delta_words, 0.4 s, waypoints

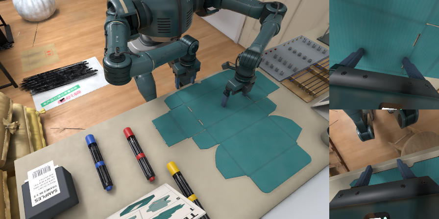R 86 654 652, 0 100 1, 90 0 43, 70. L 295 652 553, 1 100 -1, 87 0 50, 110. Base. Camera 666, -1 80 61, 100 1 0

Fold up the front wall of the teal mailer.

R right 5 near 12 tipaway 2 tipright 4 open 1 L left 2 down 20 away 6 tipaway 2 cw 1 open 1 B500500500
